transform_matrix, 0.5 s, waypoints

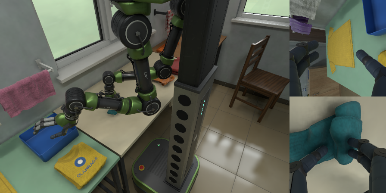R 392 71 188, 15 -44 -88, 29 -84 47, 37, tips 0 -27 146, 12 27 147, -12 26 147. L 333 562 387, 57 69 -44, -14 -45 -88, 70, tips 0 44 146, 12 -44 147, -12 -43 147. Base. Camera -326 715 979, 46 -64 -62, -82 -57 -3
right matrix: 0.946 0.286 0.154 0.392 0.325 -0.835 -0.444 0.071 0.001 0.469 -0.883 0.188; gripper: 0.037; thumb: 0.000 -0.027 0.146; index: 0.012 0.027 0.147; middle: -0.012 0.026 0.147
left matrix: 0.808 -0.139 0.573 0.333 -0.567 -0.448 0.691 0.562 0.161 -0.883 -0.441 0.387; gripper: 0.070; thumb: 0.000 0.044 0.146; index: 0.012 -0.044 0.147; middle: -0.012 -0.043 0.147
base: 0.000 0.000 0.000

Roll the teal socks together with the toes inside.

right matrix: 0.946 0.316 0.075 0.390 0.325 -0.924 -0.203 0.076 0.005 0.216 -0.976 0.191; gripper: 0.040; thumb: 0.000 -0.029 0.146; index: 0.012 0.028 0.147; middle: -0.012 0.028 0.147
left thumb: 0.000 0.044 0.145; middle: -0.012 -0.044 0.147
